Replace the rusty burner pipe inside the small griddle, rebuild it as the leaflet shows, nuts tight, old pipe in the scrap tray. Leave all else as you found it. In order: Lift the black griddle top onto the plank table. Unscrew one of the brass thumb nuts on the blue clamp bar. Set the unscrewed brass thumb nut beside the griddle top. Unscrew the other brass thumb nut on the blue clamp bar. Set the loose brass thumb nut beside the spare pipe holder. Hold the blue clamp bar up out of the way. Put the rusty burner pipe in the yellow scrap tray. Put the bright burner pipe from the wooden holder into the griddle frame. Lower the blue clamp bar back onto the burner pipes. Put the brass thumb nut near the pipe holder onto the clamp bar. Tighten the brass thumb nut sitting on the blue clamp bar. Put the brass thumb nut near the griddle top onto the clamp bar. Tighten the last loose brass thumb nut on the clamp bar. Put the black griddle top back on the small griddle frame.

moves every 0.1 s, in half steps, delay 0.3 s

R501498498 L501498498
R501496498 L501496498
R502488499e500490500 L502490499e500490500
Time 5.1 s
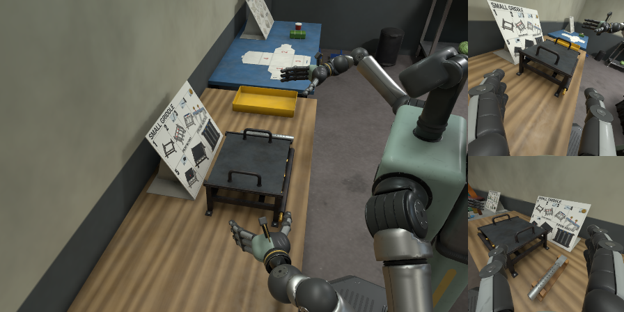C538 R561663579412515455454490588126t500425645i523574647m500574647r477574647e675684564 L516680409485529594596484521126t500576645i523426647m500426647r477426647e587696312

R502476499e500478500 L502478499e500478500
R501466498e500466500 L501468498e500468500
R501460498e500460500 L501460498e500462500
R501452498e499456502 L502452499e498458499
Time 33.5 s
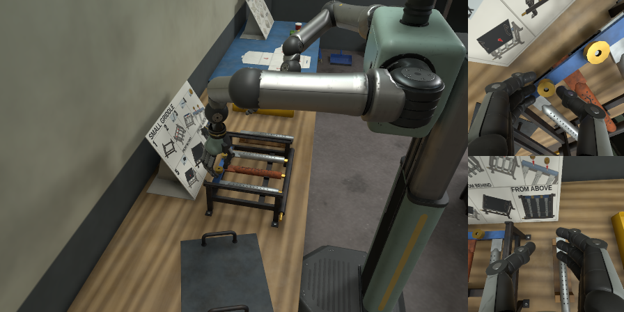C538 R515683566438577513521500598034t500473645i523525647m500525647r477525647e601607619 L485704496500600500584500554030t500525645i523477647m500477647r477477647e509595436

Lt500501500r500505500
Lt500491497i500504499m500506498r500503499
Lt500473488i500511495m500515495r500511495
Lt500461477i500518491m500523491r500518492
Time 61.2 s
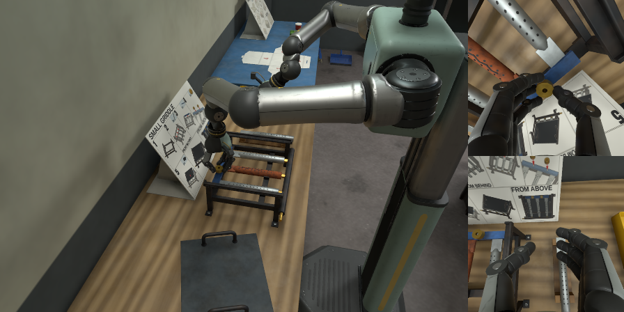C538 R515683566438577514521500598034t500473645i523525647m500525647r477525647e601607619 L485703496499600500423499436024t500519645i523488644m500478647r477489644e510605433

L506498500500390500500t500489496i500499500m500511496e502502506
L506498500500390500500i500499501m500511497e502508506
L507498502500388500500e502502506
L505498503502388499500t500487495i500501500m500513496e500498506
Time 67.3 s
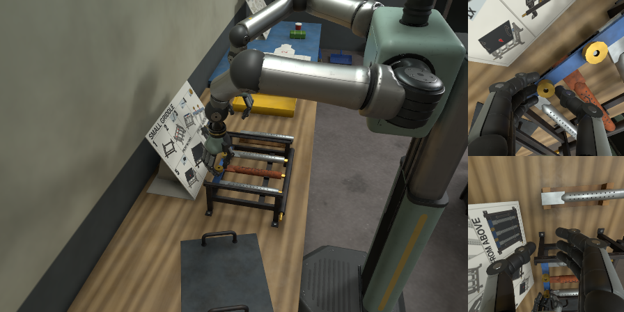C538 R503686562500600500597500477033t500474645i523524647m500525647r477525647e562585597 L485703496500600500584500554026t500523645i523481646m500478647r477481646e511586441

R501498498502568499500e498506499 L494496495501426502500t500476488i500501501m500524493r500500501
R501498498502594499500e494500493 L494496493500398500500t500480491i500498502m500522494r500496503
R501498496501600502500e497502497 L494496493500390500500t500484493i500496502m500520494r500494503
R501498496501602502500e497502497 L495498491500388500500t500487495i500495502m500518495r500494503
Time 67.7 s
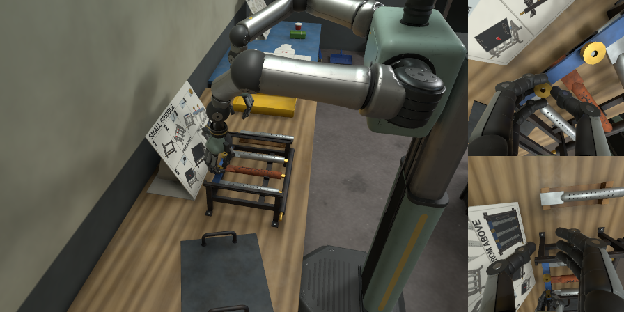C538 R504686563500600500593500462033t500474645i523524647m500525647r477525647e562586597 L486704497500600500575500566023t500516643i523494642m500476647r477497640e510588439

R503498497500602500500e497498497 L497498490500386500500t500490497i500494502m500516496r500494502
R501496498500602500500 L497498490500388500500t500492497m500514496r500495501
R501498498502602499500e498504499 L500498492498388501500t500493498m500512497r500495502
R503500497502602499500e494498493 L500498492498388501500t500494498i500497501m500511497r500496501
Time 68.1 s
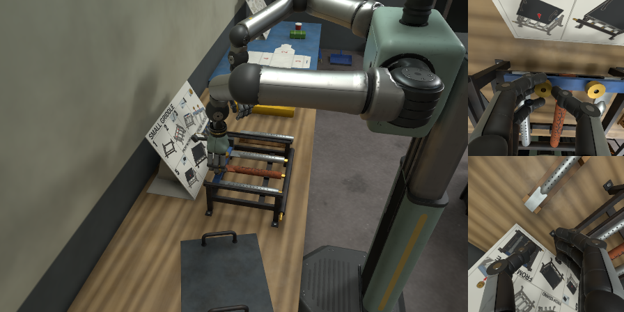C538 R503686562500600500542500409033t500474645i523524647m500525647r477525647e562585597 L486703497500600500503500600024t500518644i523490644m500476648r477491644e509595436

R501498498501602502500 L502498491500386500500t500492497m500513496
R501496498501602502500e497500497 L502498491500386500500i500499500r500499500e500514500
R503498497500602500500 L502500493498388501500t500490496r500501499e503504503
R503496497500600500500e494504495 L502498493498388501500t500486495i500502499m500513496r500503499e500502508
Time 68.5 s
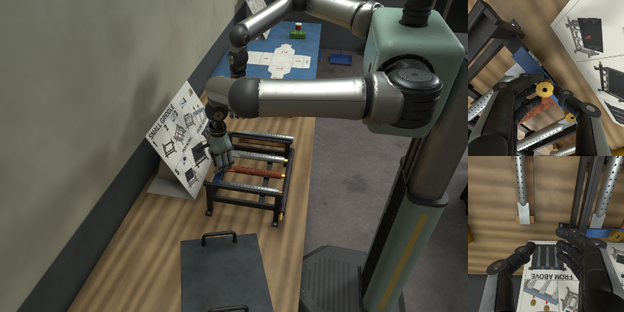C538 R503686562500600500476500403033t500474645i523524647m500525647r477525647e562586597 L485703497500600500436500577025t500520645i523487645m500478648r477486645e509600434

R504498499502602499500e494498493 L504498493500388500500t500484494i500503499m500514495r500503499e501498502
R501496498502602501500 L504498493500388500500t500482493i500504499m500516495r500504499e501504502
R503498497501600502500e496502495 L507498494499388498500e502504506
R503498497500574500500e494494493 L507498496499390498500t500484494i500501500r500501500e502504506
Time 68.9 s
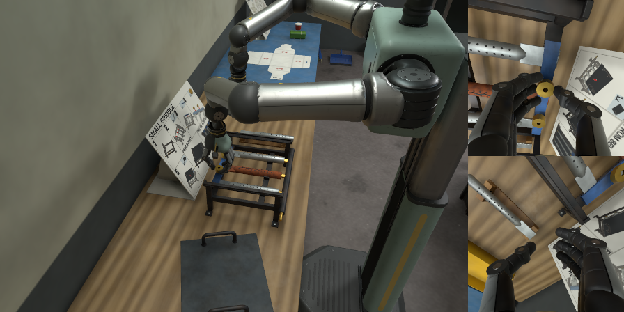C538 R503686563500600500415500447033t500474645i523524647m500525647r477525647e562586597 L485703497500600500400500503024t500521645i523486645m500479647r477486644e509602433

R503496497500534500500 L507498496498390501500t500486495i500499500m500514496r500499500e502500508
L510498497500388500500t500489496i500498501m500513496r500498501e500504506
L510498497500388500500t500490497i500497501m500512496r500497501e500506506
R502498499 L508498500500388500500t500491497i500497501r500497501e502502506
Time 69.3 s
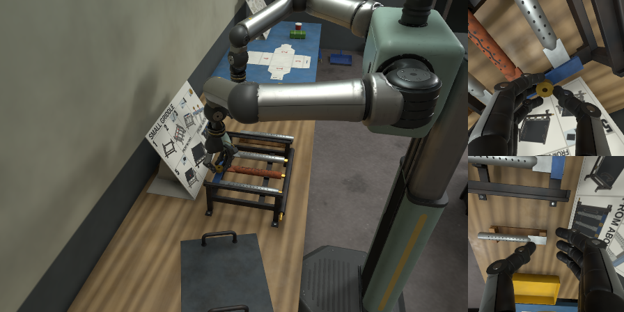C538 R503686562500600500401500515033t500474645i523524647m500525647r477525647e562585597 L484703496500600500438500422024t500520645i523490644m500478648r477490644e509602433

L506498500500390500500t500492498m500511497e502502506
L506498500500388500500m500513496e502502506
L506498500502388499500t500491497e499502504
L506498500502388499500e499504504
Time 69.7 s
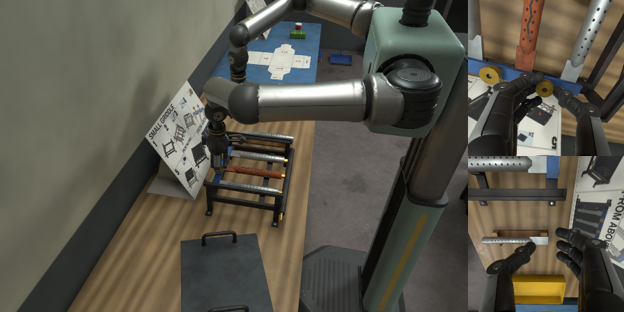C538 R503686562500600500401500517033t500474645i523524647m500525647r477525647e562585597 L485703496500600500516500401024t500520645i523487645m500478648r477487645e509602433

L504498501500390500500
L504498501500418500500
L504496501500460500500
L502492501
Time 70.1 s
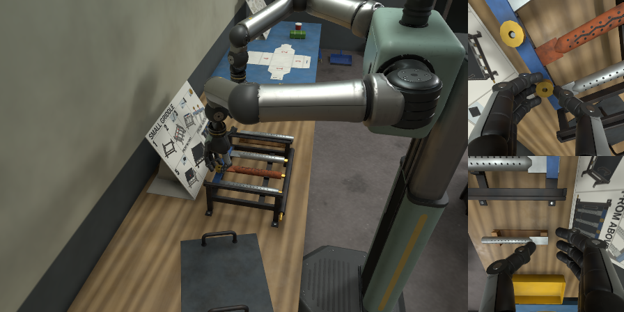C538 R503686562500600500401500516033t500474645i523524647m500525647r477525647e562585597 L485703496500600500578500438024t500520645i523486645m500478648r477486645e509602433

L502490501
L502488501
L504484499i500501500m500514496r500501500
L501482498e500484500
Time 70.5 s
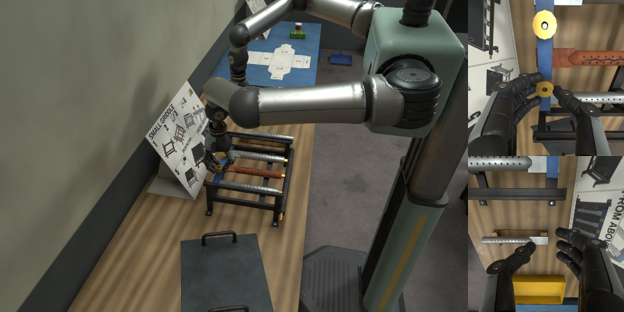C538 R503686562500600500401500516033t500474645i523524647m500525647r477525647e562585597 L486702496500600500596500470024t500520645i523486645m500478648r477486645e510604432

L501480498e499476504
L503484497
L503490497
Lt500492498i500499500m500512496r500499500
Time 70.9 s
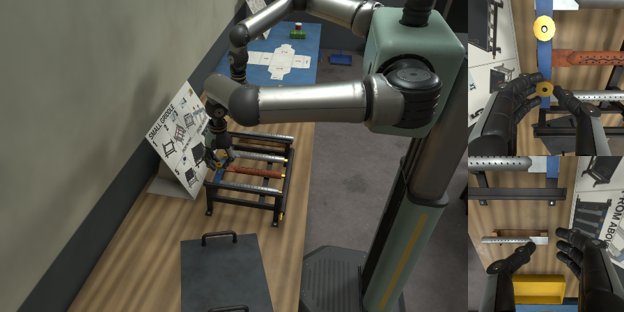C538 R503686562500600500401500516033t500474645i523524647m500525647r477525647e562585597 L485699496500600500595500470024t500520645i523487645m500478648r477487645e509601432

Lt500493498
Lt500494498
R497498482 L500490494500504500500i500499500
R490500459 L499478488500512500500m500513496e498472499
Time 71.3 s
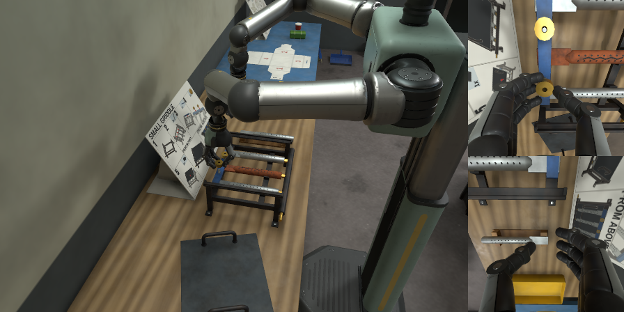C538 R503686563500600500401500516033t500474645i523524647m500525647r477525647e562585597 L486698496500600500595500470024t500520645i523487645m500478648r477487645e509600432

R485504434 L496468480502520499500t500492497e497456488
R479506412 L497462470502526499500t500490497i500501500m500514496r500501500
R473506400e446508430 L501468454500532500500
R472506396e446510422 L505478440500534500500t500489497i500502500
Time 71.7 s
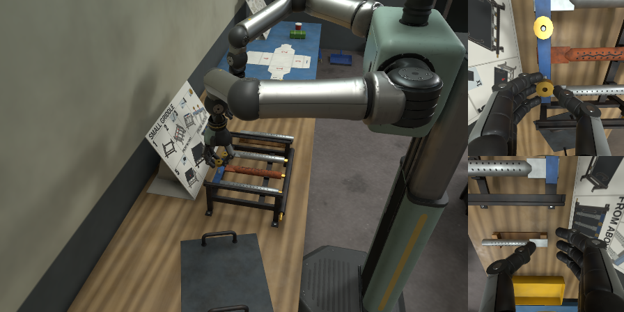C538 R502686557500600500401500516033t500474645i523524647m500525647r477525647e557586592 L485695495500600500593500464024t500520645i523486645m500478648r477486645e509595430

R472506398e451514418 L509490431500534500500t500490497m500515495
R475508399e456514419 L510496428500534500500t500492497i500500499m500513496
R479506414e465514425 L512500426500534500500t500495498i500498500m500512496r500499500
R483500434e475508443 L508496429500534500500t500497499i500497501m500511497r500497501
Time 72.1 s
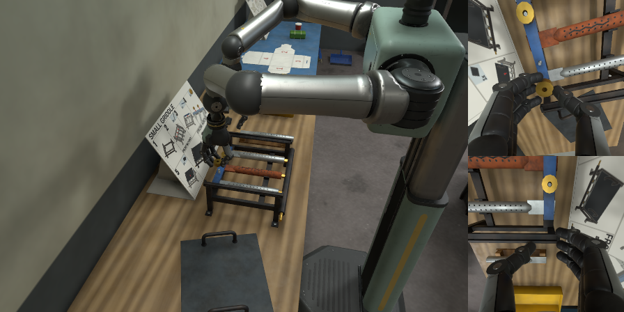C538 R496688538500600500401500516033t500474645i523524647m500525647r477525647e549587581 L485689487500600500584500446024t500519645i523487645m500477648r477487645e508590422

R493502460 L513500430499536498500m500510497
R498498486 L511498432499536498500t500494498i500499500m500513496r500499500
R502500499 L513500432500534500500t500492498i500501500r500501500
L513498436500532500500t500492497
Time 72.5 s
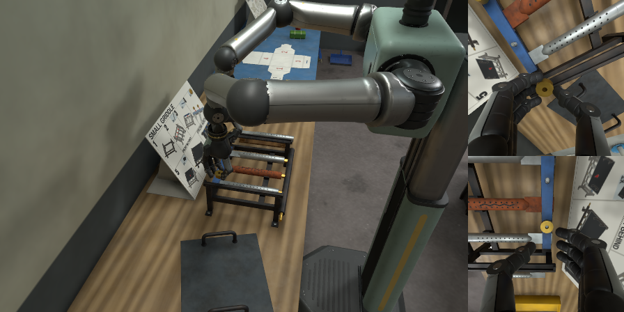C538 R490689518501600500401501516033t500474645i523524647m500525647r477525647e541590564 L487689469500600500565500424025t500520645i523485645m500478648r477485645e510587404

L510498443500528500500t500491497m500513496
L507498454500522500500
L506500471500514500500t500493498m500512497e508492483
Lm500511497e501494498
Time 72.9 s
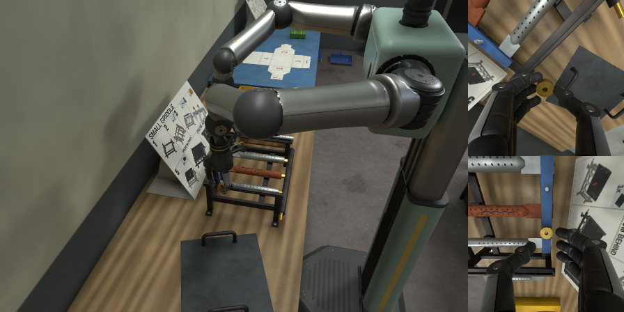C538 R490689518500600500401500516033t500474645i523524647m500525647r477525647e541590564 L489690455500600500545500411024t500520645i523485646m500478648r477485645e513586393

Lt500494498i500499500r500499500
Lt500495499m500511497
hold
hold
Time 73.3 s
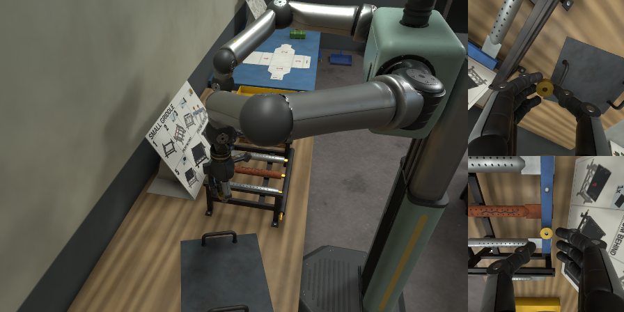C538 R490689518500600500401500516033t500474645i523524647m500525647r477525647e541590564 L489690449500600501535501406024t500520645i523486646m500478648r477486645e515584388

hold
R503498503 L503496503m500510497
Lt500495498i500499500m500509497r500499500
R503498503
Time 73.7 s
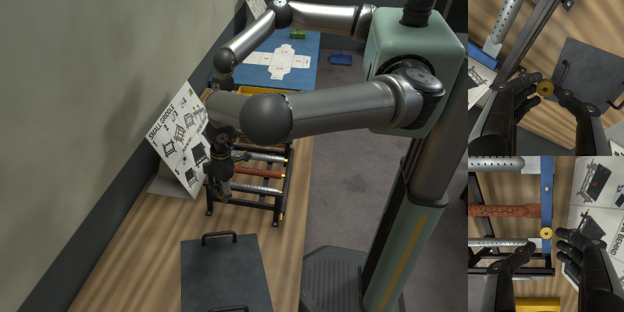C538 R490689518500600500401500516033t500474645i523524647m500525647r477525647e541590564 L489690449500600501535501406025t500521646i523485646m500478648r477485645e515584388

hold
Lt500493498m500511497
R502502501 L502498501500510500500t500489496i500502499m500512496r500502499
R502522501 L502498501500544500500t500487496i500504499m500514496r500504499
